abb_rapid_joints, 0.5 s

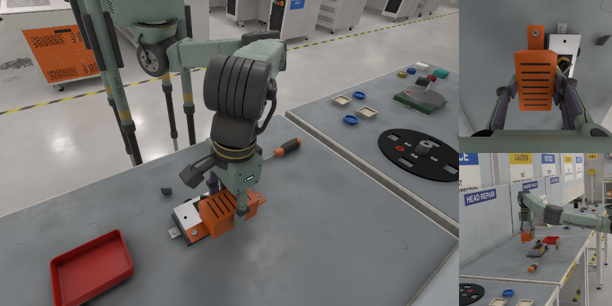R joints -31 103 81 80 78 102 39, 786 -104 120, -2 0 -100, -100 1 2, 55. Torso joints 604. Base. Camera 1000 -266 499, -60 44 -67, 56 83 4
MoveAbsJ [-30.9,103.0,80.7,80.1,77.7,101.9,39.0], vmax, fine, tool0;
g_MoveTo 55.1;
Set_torso [604.3];
Set_base [0.0,0.0,0.0];

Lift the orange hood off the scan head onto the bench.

MoveAbsJ [-23.6,97.8,86.7,67.4,83.9,96.4,46.2], vmax, fine, tool0;
g_MoveTo 45.6;
Set_base [0.1,0.0,0.0];
